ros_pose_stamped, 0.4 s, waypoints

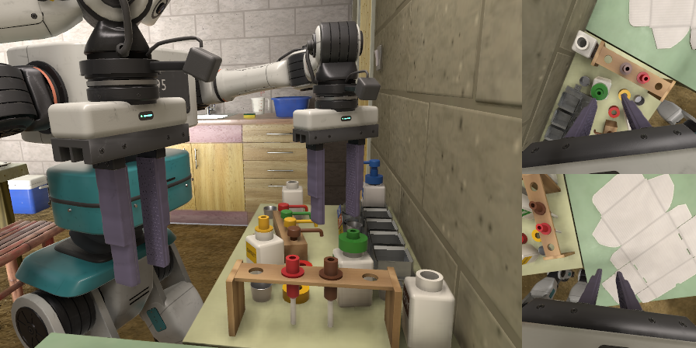R 375 -306 184, 0 0 -100, 0 -100 0, 34. L 495 -1 156, 1 0 -100, -62 -79 0, 58. Base. Camera 649 -574 359, -44 87 -23, 90 44 -3
right_pose: {position: {x: 0.3748, y: -0.3064, z: 0.1839}, orientation: {x: 1.000, y: 0.000, z: 0.001, w: 0.001}}
right_gripper: {position: 0.0337}
left_pose: {position: {x: 0.4950, y: -0.0012, z: 0.1562}, orientation: {x: -0.946, y: 0.325, z: -0.003, w: 0.001}}
left_gripper: {position: 0.0577}
base: {forward: 0.0000, left: 0.0000, turn_left: 0.000}

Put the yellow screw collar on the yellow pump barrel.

right_pose: {position: {x: 0.3747, y: -0.3057, z: 0.1831}, orientation: {x: 1.000, y: 0.000, z: 0.000, w: 0.000}}
left_pose: {position: {x: 0.4704, y: -0.0078, z: 0.1362}, orientation: {x: -0.999, y: -0.053, z: 0.000, w: 0.000}}
left_gripper: {position: 0.0607}
